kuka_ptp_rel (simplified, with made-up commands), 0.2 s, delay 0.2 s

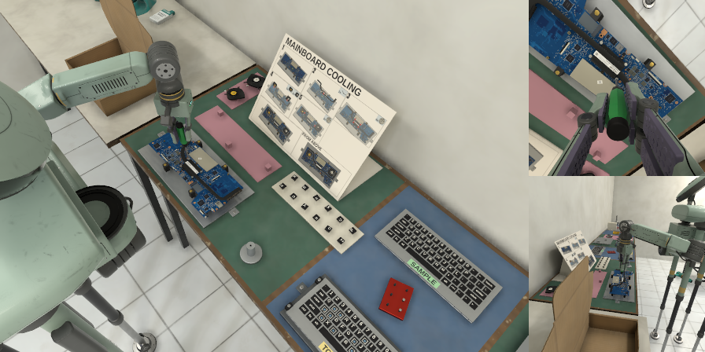R joints -100 103 71 121 69 98 112, 535 225 146, 0 0 -100, -68 73 0, 20. Torso joints 615. Base. Camera 227 -494 974, 38 45 -81, 76 -65 0

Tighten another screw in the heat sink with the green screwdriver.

PTP_REL {A1 -0.83, A2 2.45, A3 1.02, A4 -0.08, A5 -1.44, A6 -2.25, A7 -16.35}
GRIP(0.0)
